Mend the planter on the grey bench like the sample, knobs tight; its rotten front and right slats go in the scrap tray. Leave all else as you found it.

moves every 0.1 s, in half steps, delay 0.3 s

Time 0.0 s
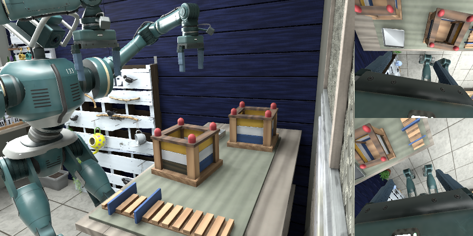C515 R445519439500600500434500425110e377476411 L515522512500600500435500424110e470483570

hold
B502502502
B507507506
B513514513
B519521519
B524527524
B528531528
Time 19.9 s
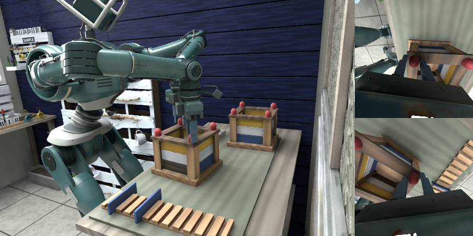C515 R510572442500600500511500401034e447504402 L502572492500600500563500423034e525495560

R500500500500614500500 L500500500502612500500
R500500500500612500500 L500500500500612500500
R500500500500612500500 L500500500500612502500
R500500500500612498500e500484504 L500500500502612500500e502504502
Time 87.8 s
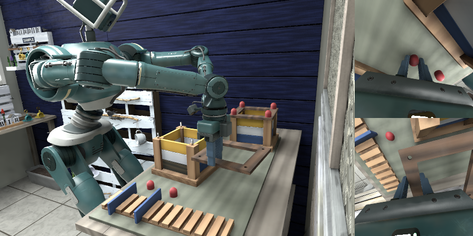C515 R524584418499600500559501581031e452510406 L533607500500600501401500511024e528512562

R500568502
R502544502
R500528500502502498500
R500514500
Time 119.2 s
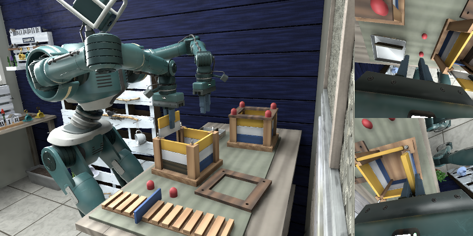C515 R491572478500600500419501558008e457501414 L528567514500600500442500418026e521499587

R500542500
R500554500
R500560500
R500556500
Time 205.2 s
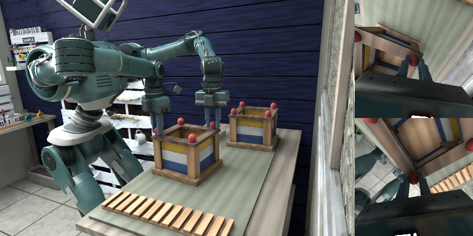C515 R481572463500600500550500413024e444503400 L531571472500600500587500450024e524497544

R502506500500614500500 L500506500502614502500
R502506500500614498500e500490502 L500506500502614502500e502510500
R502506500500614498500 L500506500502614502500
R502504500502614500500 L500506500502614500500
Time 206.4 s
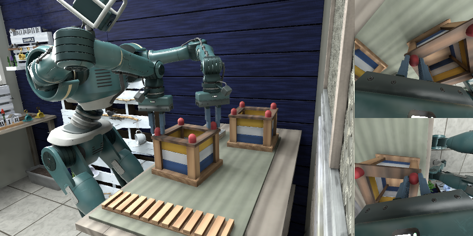C515 R481572463499600500408500539024e444498401 L531571472500600499401500487024e526504546

R502504500500614498500 L500506498500614500500
R502504500500614498500 L500506498502614502500
R502504500502614500500e500486506 L500504498502614502500e498506498
R502504500502614500500 L500504498502614500500
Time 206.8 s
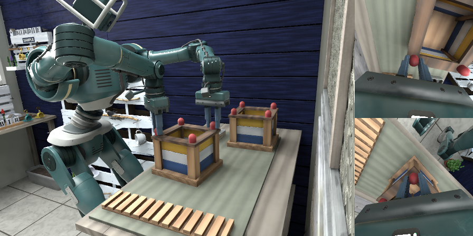C515 R481572463500600500467500594024e444495402 L531571472500600500424500565024e526506546

R502504500500614500500 L500504498500614500500
R502504500500612498500 L498504498502614502500e500506500
R502504500500614498500 L498504498502614502500
R502504500502614498500 L498504498502614500500
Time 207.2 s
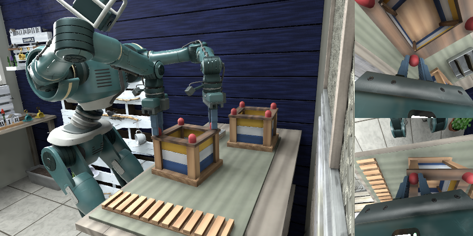C515 R481572463500600500548500588024e444492403 L531571472500600500497500600024e526507546

R502504500502612498500e500484508 L500504498500612500500e500504500
R502504500502598500500 L500504498500600500500
R502504500500580500500 L500504498502582500500
R502504500500548498500 L500504498502548500500
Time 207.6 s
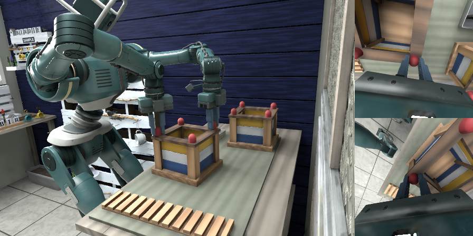C515 R481572463500600500597500523024e444490404 L531571472500600500572500569024e526509546

L498504498500518500500
R502504500500504500500
hold
hold
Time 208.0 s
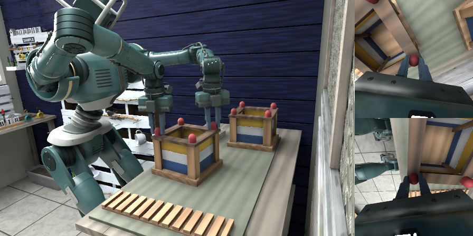C515 R481572463500600500595500468024e444488405 L531571472500600500598500519024e526510546

R502504500500500500510 L500504498500500500510
hold
hold
L500500500
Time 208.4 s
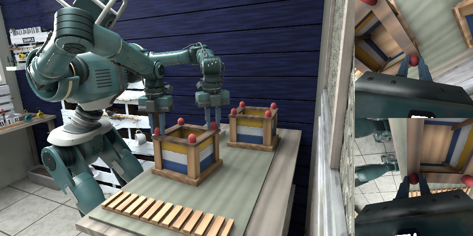C515 R481572463500600500594500466024e444488405 L531571472500600500598500518024e526510546

R498500500500496498500 L500500500500496500500
R498500500500468500500 L500500500500468500500
R500500498500436500500 L500500500498436500500e500492500
R502500500500412500500 L500500500498410500500
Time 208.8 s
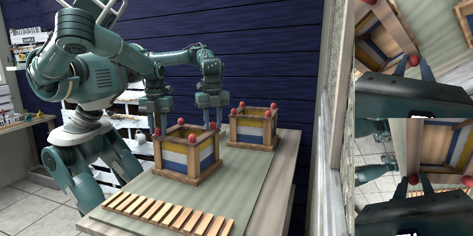C515 R481573463500600500594500466034e444488405 L531572472500600500598500518034e526510546

R500500500500396500500 L500500500500396500500
R500500500500390500500 L500500500500390500500e498492498
R500500500500388500500e500508498 L500500500500388498500
R500500500500388500500 L500500500500388498500
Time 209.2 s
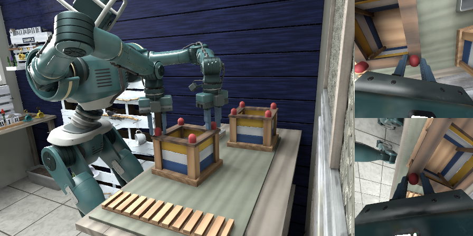C515 R481573463500600500599500517034e444489404 L531572472500600500577500564034e526509546

R500500500498388500500 L500500500498388500500
R500502500498388500500 L500502500498388500500
R500500500500388500500 L500500500500388500500e498490500
R500500500500388500500 L500500500500388500500
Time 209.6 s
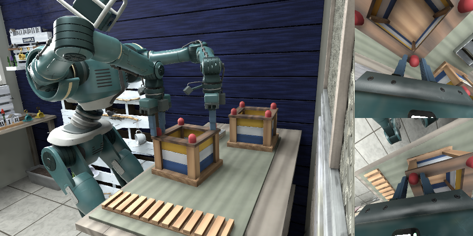C515 R481573463500600500554500584034e444492403 L531572472500600500505500600034e526507546

R500500500500386500500e500506498 L500498500500386500500
R500500500500386500500 L500500500500386500500
R500500500500388500500 L500500500500388498500
R500500500500388500500 L500502500500388498500e498490498
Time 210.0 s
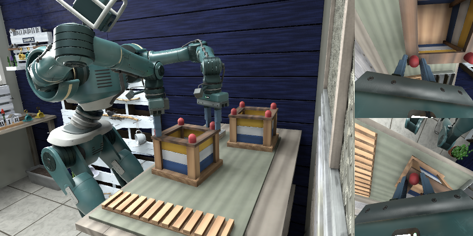C515 R481573463500600500474500597034e444496402 L531572472500600500429500571034e526506546

R500500500498388500500 L500500500498388500500
R500500500498388500500 L500498500498388500500
R500500500500388500500e500504500 L500500500500388500500e498490500
R500500500500388502500 L500502500500388500500
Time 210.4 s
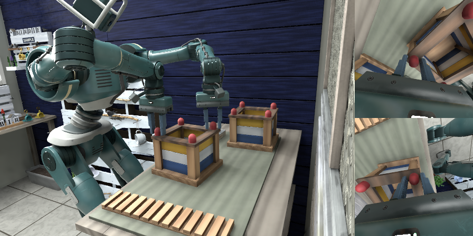C515 R481573463500600500411500546034e444497401 L531572472500600500400500495034e526505545

R500500500500388500500 L500500500498388498500e498488498
R500502500500388500500 L500500502498388500500
R500500500500388500500 L500500500500388500500e498490500
R500500500498388500500 L500500500500388500500
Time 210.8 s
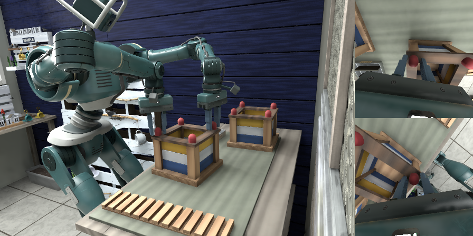C515 R481573463500600500403500475034e444499401 L531572472500600500429500430034e525503545

R500500500498388500500 L500500500500388498500e496484496
R500500500500386500500 L500500500498388500500
R500500500500388500500e500502500 L500500500498388500500e496484498
R500500500498388500500 L500500500500386500500
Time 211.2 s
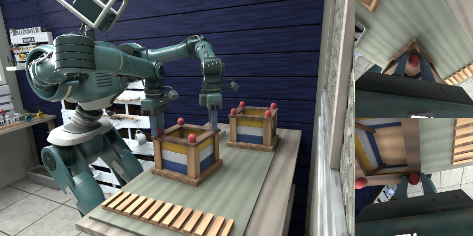C515 R481573463500600500463500407034e444501400 L531572472500600500515500401034e525501545

R500500500498390500500 L500500500500390498500
R500500500500402500500 L500500500500402498500e494484496
R500500500500420502500 L500500500500420500500
R500498500500454500500 L500496500500452500500
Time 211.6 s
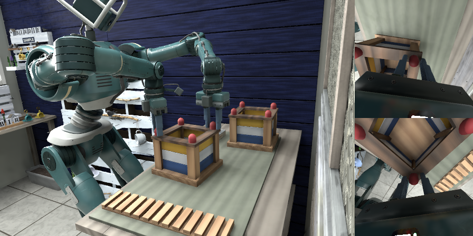C515 R481573463500600500544499410034e444502400 L531572472500600500583500445034e524498544

R500496500500484500500 L500496502
hold
hold
R502500500500500500482 L500500500500500500482
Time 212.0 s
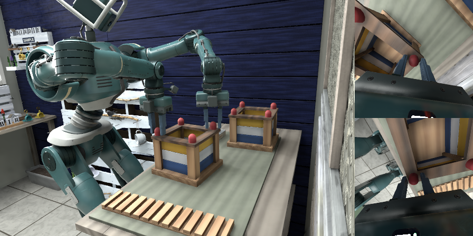C515 R481572463500600500580500440034e444504400 L531571472500600500599500490034e523495543

hold
hold
hold
R502500500500506500500 L500500500500506500500
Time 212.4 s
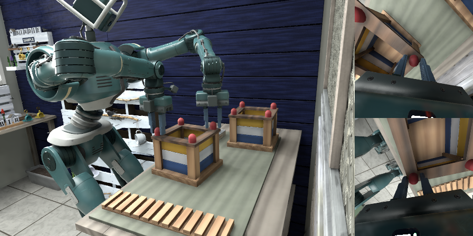C515 R481572463500600500581500441027e444503400 L531571472500600500599500490029e523495543

R502500500500532500491e500494500 L500500500500532500491
R502500500500564498500 L500500500500564500500
R502500500500590498500 L500500500500590500500
R502500500500604500500e500490502 L500500498500604502500e504512504
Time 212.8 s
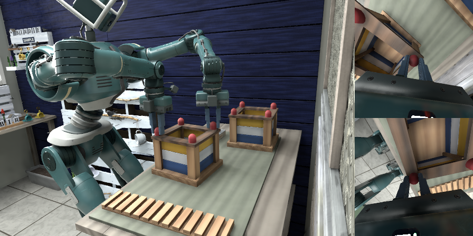C515 R481572463500600500578501437024e444503400 L531571472500600500599500485024e523495543

R500500500500610500500 L500500498500610502500
R500500500500614500500 L500500498502612502500
R500500500500614500500 L498500500502612502500e502510502
R502500500500612500500 L498500500502612502500
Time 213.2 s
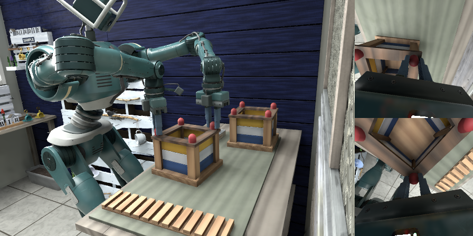C515 R481572463500600500532500405024e444502400 L531571472500600500575500434024e524498544

R502500500500612500500e500488502 L498500500502614502500
R502500500500614498500 L498500500502614502500
R500500500500614498500 L498500500502612500500
R500500500500612500500e500488502 L498500500502612500500e500508498
